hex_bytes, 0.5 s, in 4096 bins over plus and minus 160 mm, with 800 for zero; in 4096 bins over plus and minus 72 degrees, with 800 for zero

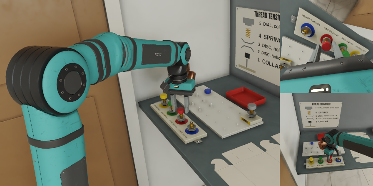R 86 531 920, 0 100 0, -89 0 45, 38. Camera 600, -6 43 90, 99 14 0

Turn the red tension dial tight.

7FE809808806801193A85
